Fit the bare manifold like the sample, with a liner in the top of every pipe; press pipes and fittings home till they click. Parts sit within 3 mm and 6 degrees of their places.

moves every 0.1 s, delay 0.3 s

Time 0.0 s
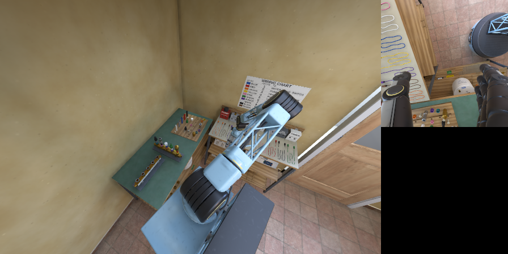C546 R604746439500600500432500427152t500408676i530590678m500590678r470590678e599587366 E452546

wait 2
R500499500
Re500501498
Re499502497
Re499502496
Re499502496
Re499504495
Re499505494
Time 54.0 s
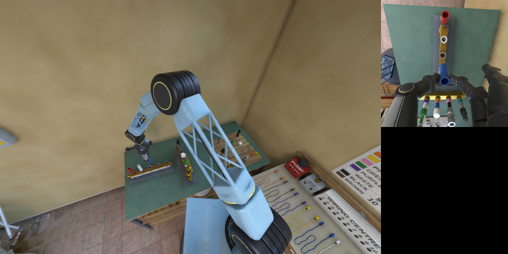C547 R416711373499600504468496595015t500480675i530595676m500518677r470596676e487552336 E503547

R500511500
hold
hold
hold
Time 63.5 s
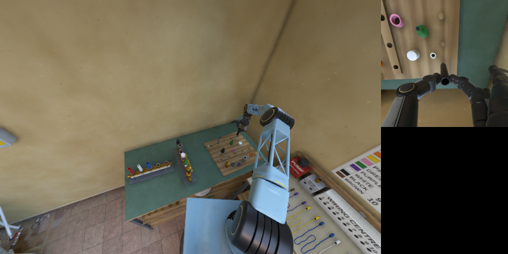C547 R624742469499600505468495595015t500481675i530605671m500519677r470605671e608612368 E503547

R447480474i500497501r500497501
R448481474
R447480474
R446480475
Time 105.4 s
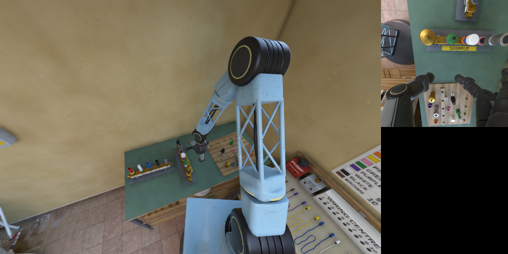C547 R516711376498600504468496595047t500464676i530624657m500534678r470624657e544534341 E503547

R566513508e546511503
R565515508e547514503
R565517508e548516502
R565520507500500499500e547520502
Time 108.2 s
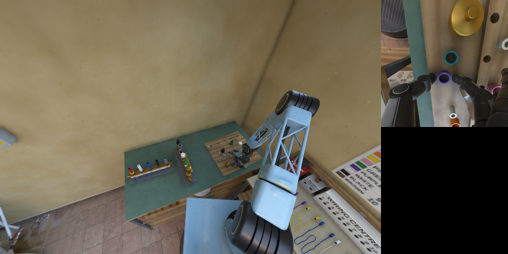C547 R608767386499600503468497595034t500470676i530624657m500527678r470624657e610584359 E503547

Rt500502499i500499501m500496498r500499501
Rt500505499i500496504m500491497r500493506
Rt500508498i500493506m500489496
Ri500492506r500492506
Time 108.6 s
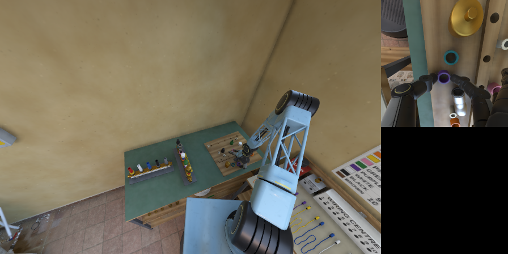C547 R608767386499600503468496595029t500472676i530624657m500524678r470624657e610584359 E503547

Rt500508498i500492506m500489497r500492506
Ri500492506r500492506
Ri500492505r500492505
Ri500492505r500492505
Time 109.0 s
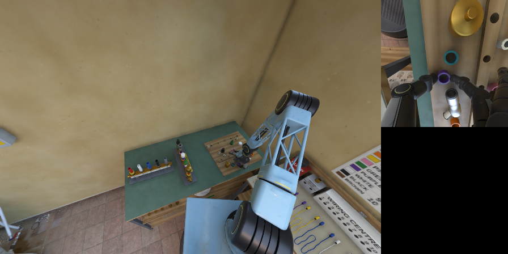C547 R608767386499600503468496595027t500473676i530618662m500522677r470618663e610584359 E503547

Ri500492505r500492505
Ri500492505r500492505
R500498500i500492505r500492505
R500489500i500491504r500494503
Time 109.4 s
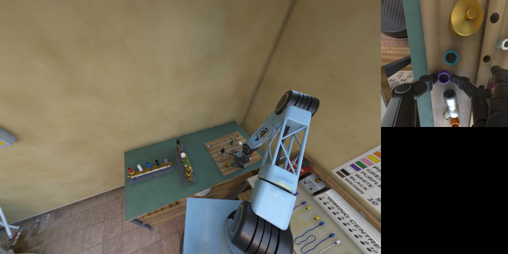C547 R608767387499600503468496595026t500473676i530608669m500523678r470608669e610584359 E503547

R499477499
R495462499
R491452499i500498501r500498500e504459475
R484448498e500456474
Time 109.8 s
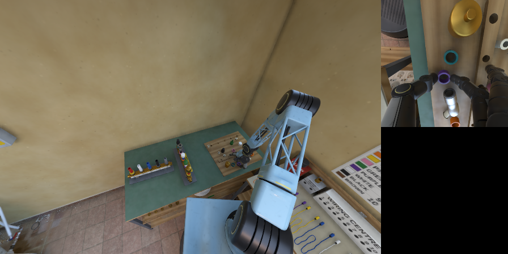C547 R608766386499600503468496595026t500473676i530599674m500523678r470599675e610583358 E503547

R478450497r500498501e494458476
R470454497e486461480
R464458496e481464483
R459462495e475467487
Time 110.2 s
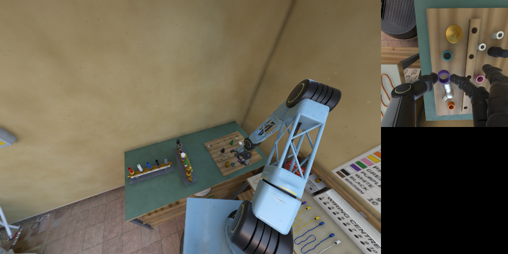C547 R604747386499600504468496595026t500473676i530595676m500523678r470596676e609566350 E503547

R456467495e472471490
R452473495e470476493
R450477495
R448480495
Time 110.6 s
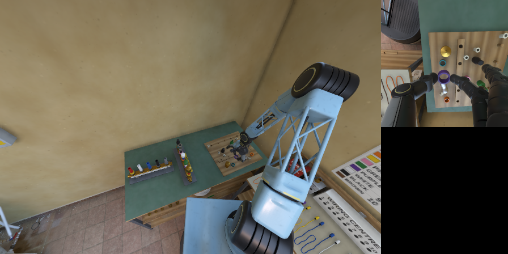C547 R590728385499600504468496595026t500473676i530594676m500523678r470595676e599550343 E503547

R446483495
R445486495
R446489495
R446491494
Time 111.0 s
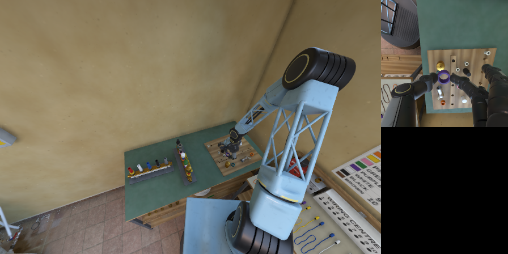C547 R569718383499600504468496595026t500473676i530594676m500523678r470595676e584540341 E503547

R445492494e466494501
R444494495e466496501
R445496495
R445497494
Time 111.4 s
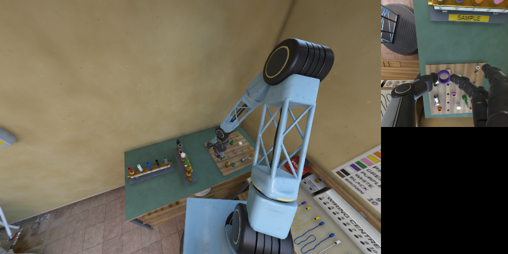C547 R545712380499600504468496595026t500473676i530594676m500523678r470595676e566535341 E503547

R444497494500500501500
R444499494
R445500494
R445501494
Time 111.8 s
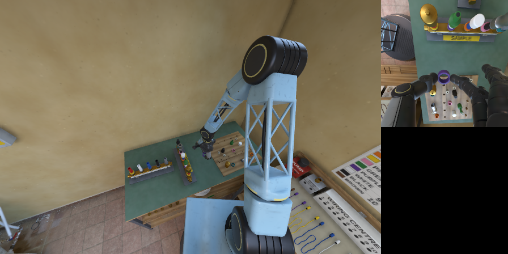C547 R522710378499600503468497595026t500473676i530594676m500523678r470595676e550534341 E503547

R445501494e467507501
R445501495e469508501
R445501495e469508500
R444501494e468509500
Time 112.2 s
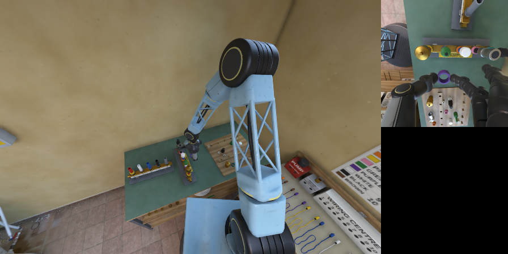C547 R498710376499600503469496595026t500473676i530594676m500523678r470595676e534535341 E503547

R444500494
R445501494
R445501494
R445501494
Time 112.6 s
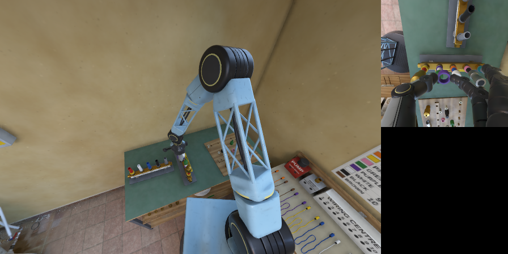C547 R474711374499600503469497595026t500473676i530594676m500523678r470595676e520539342 E503547

R445501494
R445500495e472516499
R444501494
R445502495
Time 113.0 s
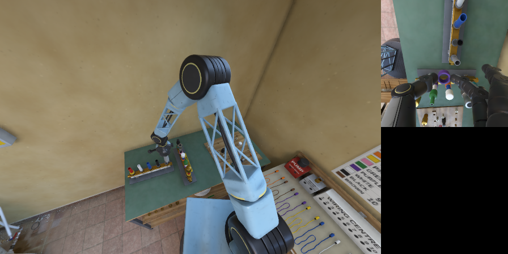C547 R450711371499600503469497595026t500473676i530594676m500523678r470595676e506544341 E503547

R445503494
R445505494
R447508494
R452515495e471529500
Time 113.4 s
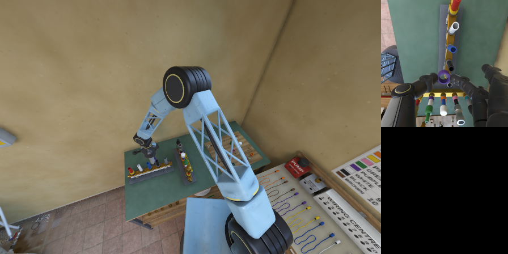C547 R426712369499600503469497595026t500473676i530594676m500523678r470595676e493551340 E503547

R459520496
R474521498
R488518499
R497511499
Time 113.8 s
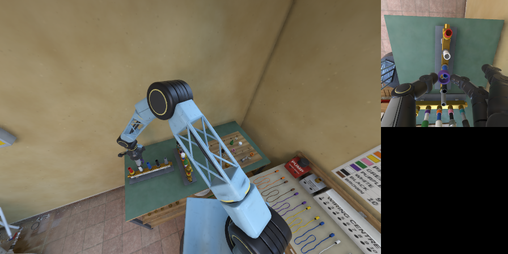C547 R404716367500600503469497595026t500473676i530594676m500523678r470595676e480562340 E503547

hold
R501500500500500501500
hold
hold
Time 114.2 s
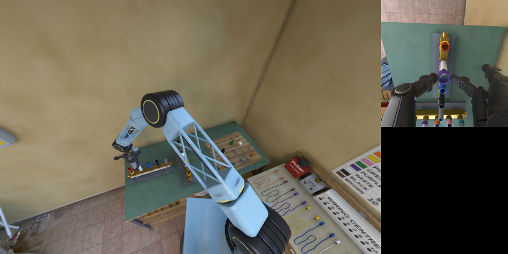C547 R396723366500600503468497595026t500473676i530594676m500523678r470595676e474570340 E503547

hold
R500504500
R499509500
R499512500
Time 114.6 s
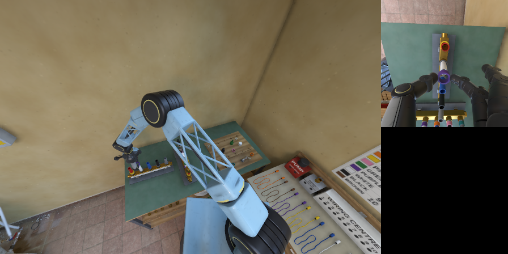C547 R396723366499600503468496595026t500473676i530594676m500523678r470595676e474570340 E503547

R500511501
R501509501
R500511500
R500520499
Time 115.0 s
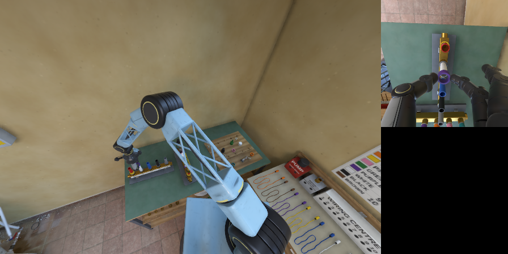C547 R396727366499600503468497595026t500473676i530594676m500523678r470595676e473572340 E503547

R500528500
R500532500
R501531500
R500524500
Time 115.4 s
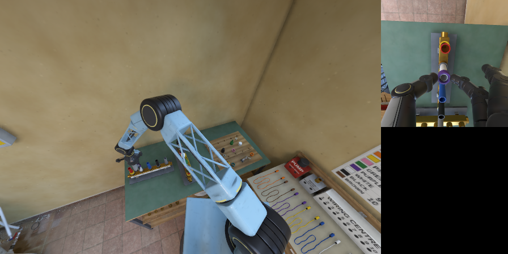C547 R396733366499600503468496595026t500473676i530594676m500523678r470595676e470576341 E503547

R500516500
R500508500
hold
hold
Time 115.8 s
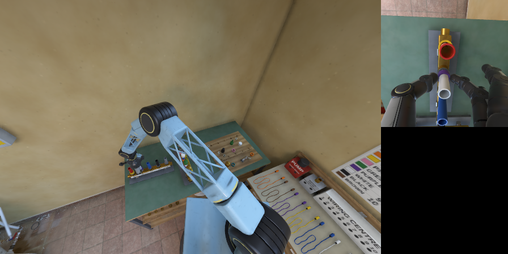C547 R396745366499600503469497595026t500473676i530594676m500523678r470595676e467586342 E503547

Rt500505499m500492498
R501500500t500502499m500497499
Rt500499500m500501500
R500500500
R500499500t500499500m500501500
R500498500t500499500
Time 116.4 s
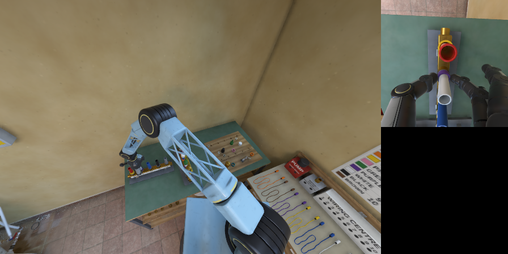C547 R396747366499600503468496595027t500473676i530594676m500523678r470595676e466587342 E503547

Rt500497500m500503500
Rt500492500i500510495m500508500r500510495
Rt500491500i500517491m500509500r500517491
Rt500494500i500517491r500517490
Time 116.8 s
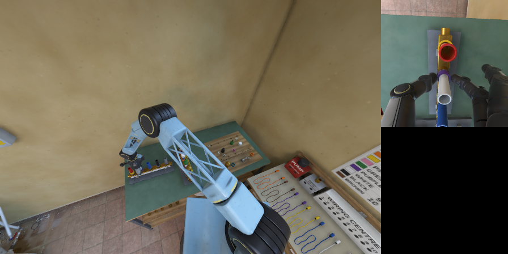C547 R396747366499600503468496595030t500471676i530594676m500525678r470595676e466587342 E503547

Rt500498500i500516490r500515490
R501497500i500514490r500512491
R501485500i500511491r500511491e506490501
R503470500i500507494e511478500
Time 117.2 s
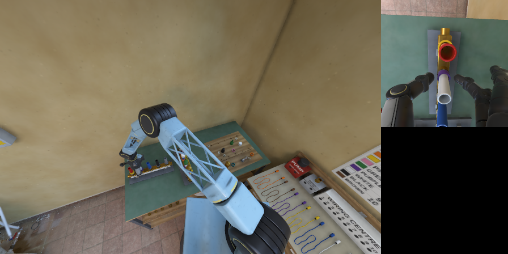C547 R396747366499600503468496595047t500463676i530611668m500533678r470611668e466586342 E503547

R511454501500501500500r500505496e518464498
R520445503500502500500i500502498e527455498
R532445506500503499500
R542451508499504499500i500501499
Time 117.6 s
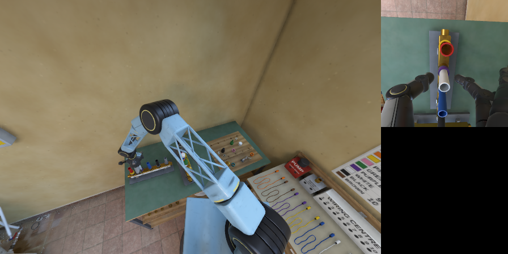C547 R397738366498600504469496595047t500463676i530623658m500534678r470623659e468582342 E503547

R551461509499504499500
R558470511499505499500
R562478512499506499500
R564484512499506500500
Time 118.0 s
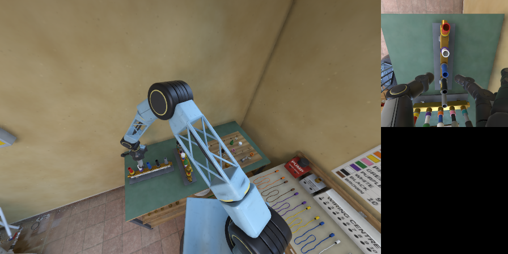C547 R411716369499600504473495596047t500463676i530624657m500534678r470625657e482561340 E503547

R566489512499506500500e541478504
R566493513499506499500e540482504
R566497513499506499500e537485504
R565500512500506499500e535488503
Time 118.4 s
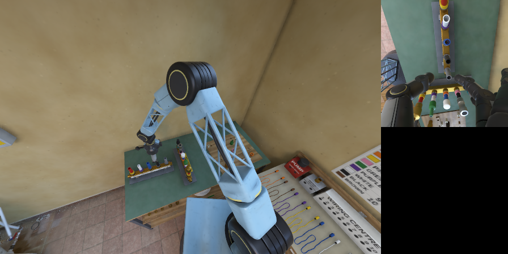C547 R437707374498600504481496598047t500463676i530624657m500534678r470625657e499546339 E503547

R566502512500506499500e534490504
R566505512499506499500
R565506513499506500500
R565507512500506500500
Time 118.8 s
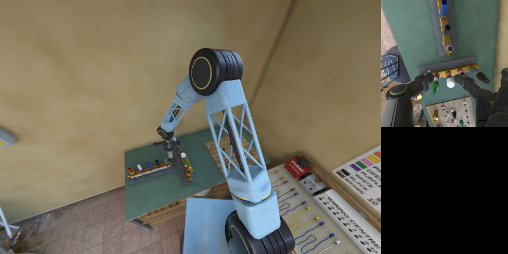C547 R465706379499600504490496599047t500463676i530624657m500534678r470625657e515539340 E503547

R565508512500506499500
R565510512500506499500
R564511512500506500500
R565512512500506500500e538506509
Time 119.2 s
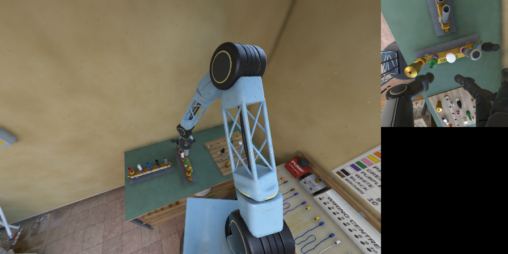C547 R493709384499600504499496600047t500463676i530624657m500534678r470625657e530537342 E503547

R565512512500505500500e539507509
R564512512500505499500e539508509
R564513512500506499500
R564513512500506500500
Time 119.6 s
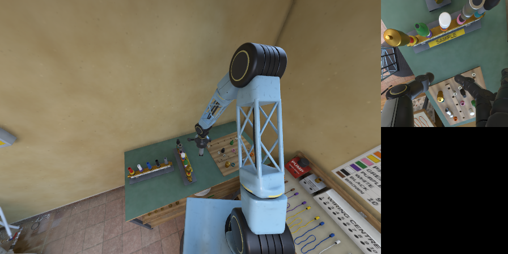C547 R521714389500600503507497600047t500463676i530624657m500534678r470625657e545538346 E503547

R564512512501506500500
R564512511501506499500
R564513512500506499500
R564513512500506500500
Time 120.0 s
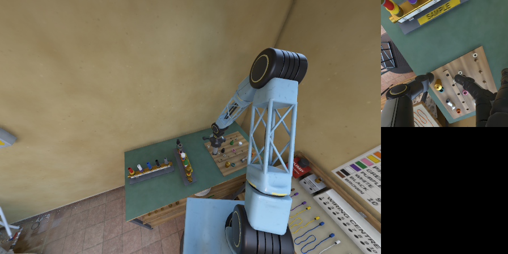C547 R549720394500600503515497599047t500463676i530624657m500534678r470625657e563542349 E503547

R565513513501506500500e548517497
R564512511501506500500
R563513511500506499500
R563514512500506499500
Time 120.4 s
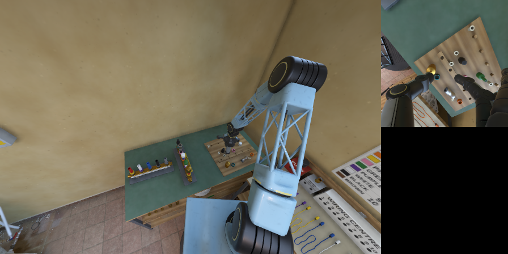C547 R576725399500600503524497597047t500463676i530624657m500534678r470625657e582549350 E503547

R563516512500505500500
R563517512501505500500
R563520511501506500500e540530494
R561523511501506499500e538533495
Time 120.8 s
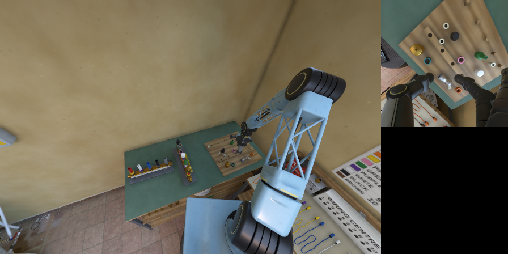C547 R603731404501600503532497595047t500463676i530624657m500534678r470625657e601557348 E503547

R558528511501505499500
R553532511501505499500
R541536508501504499500
R528535506
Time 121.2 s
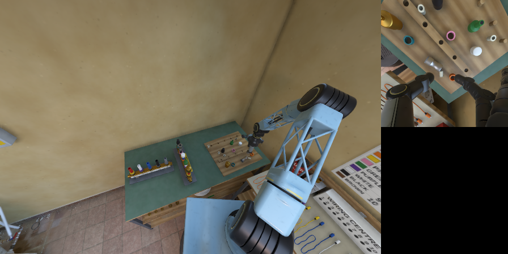C547 R630740409501600503540497592047t500463676i530624657m500534678r470625657e619571345 E503547

R515529503501501499500
R506521502
R501511501
hold
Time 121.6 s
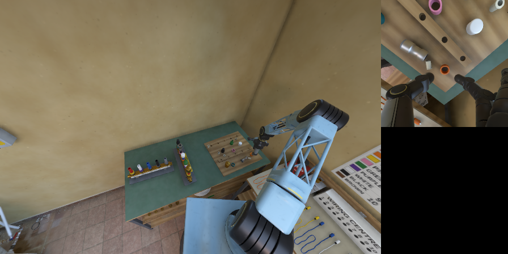C547 R646755412501600503544497590047t500464676i530624657m500534678r470625657e630588346 E503547

hold
R499500500500500500500
hold
hold
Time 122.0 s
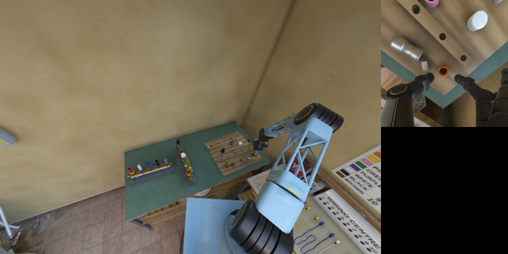C547 R647759412502600503545496589047t500463676i530624657m500534678r470625657e631593347 E503547

hold
R499509499t500502500m500498500
R498518499t500505500m500495500
R499521499
R500516501t500505500m500495500
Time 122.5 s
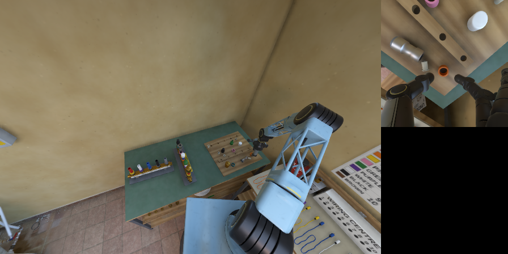C547 R647760412502600503545496589047t500463676i530624657m500534678r470625657e630593348 E503547

R499510500t500505500m500495500
Rt500505500m500495500
R500500500t500505500m500495500
Rt500505500m500495500
